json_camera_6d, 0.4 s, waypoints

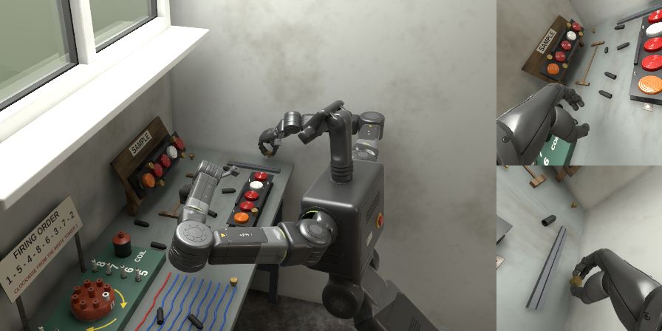R 89 -55 2205, 7 68 73, -89 -28 36, 16, tips 15 30 124, 24 61 126, 6 63 125, -10 41 57, -21 40 52. L -161 146 1670, -2 86 50, 52 44 -73, 35, tips 14 -22 124, 24 -72 126, 6 -72 125, -10 -40 66, -22 -39 59. Base. Camera 1132, 2 -86 -51
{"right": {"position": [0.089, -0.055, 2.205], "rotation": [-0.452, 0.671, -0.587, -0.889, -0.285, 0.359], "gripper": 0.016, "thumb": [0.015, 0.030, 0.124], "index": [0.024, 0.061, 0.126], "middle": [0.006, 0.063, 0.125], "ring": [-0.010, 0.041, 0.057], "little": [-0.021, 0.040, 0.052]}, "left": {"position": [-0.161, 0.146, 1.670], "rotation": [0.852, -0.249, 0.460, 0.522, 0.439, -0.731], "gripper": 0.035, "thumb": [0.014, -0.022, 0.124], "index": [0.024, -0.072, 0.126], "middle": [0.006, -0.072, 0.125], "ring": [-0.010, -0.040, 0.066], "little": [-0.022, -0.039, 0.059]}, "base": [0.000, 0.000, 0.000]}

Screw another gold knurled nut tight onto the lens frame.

{"right": {"position": [0.085, -0.043, 2.109], "rotation": [-0.369, 0.696, -0.616, -0.928, -0.235, 0.290], "gripper": 0.001, "thumb": [0.017, 0.044, 0.120], "index": [0.023, 0.053, 0.123], "middle": [0.006, 0.058, 0.123], "ring": [-0.010, 0.042, 0.056], "little": [-0.021, 0.041, 0.051]}, "left": {"position": [-0.161, 0.146, 1.670], "rotation": [0.852, -0.249, 0.460, 0.523, 0.439, -0.731], "gripper": 0.035, "thumb": [0.015, -0.022, 0.124], "index": [0.024, -0.072, 0.126], "middle": [0.006, -0.071, 0.126], "ring": [-0.010, -0.040, 0.066], "little": [-0.021, -0.039, 0.059]}, "base": [0.000, 0.000, 0.000]}
